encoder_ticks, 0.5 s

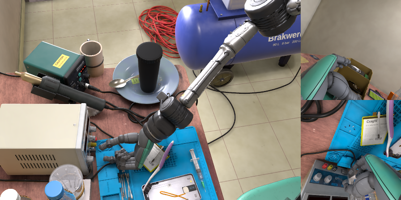R joints -5 52 -14 79 13 -28 -99, 463 -570 66, 74 -65 -16, 10 35 -93, 14, tips 15 26 125, 15 67 125, 6 43 74, -10 40 66, -21 38 58. L joints 6 26 -37 92 35 15 54, 502 22 210, 42 -89 -19, -86 -32 -41, 96, tips 15 12 123, 21 -106 124, 4 -106 125, -13 -107 122, -28 -104 102. Torso joints 373. Camera 700 -223 855, -45 -39 -80, -68 73 3
1992,2635,1890,2946,2202,1725,920,14,15,26,125,15,67,125,6,43,74,-10,40,66,-21,38,58,2121,2348,1628,3092,2444,2222,2657,96,15,12,123,21,-106,124,4,-106,125,-13,-107,122,-28,-104,102,373

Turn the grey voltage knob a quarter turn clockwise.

2136,2639,1706,2888,2056,1339,678,14,15,26,125,15,67,125,6,43,74,-10,41,65,-21,39,59,2121,2348,1627,3091,2444,2223,2657,96,15,12,123,21,-106,124,4,-106,125,-13,-107,122,-28,-104,102,374
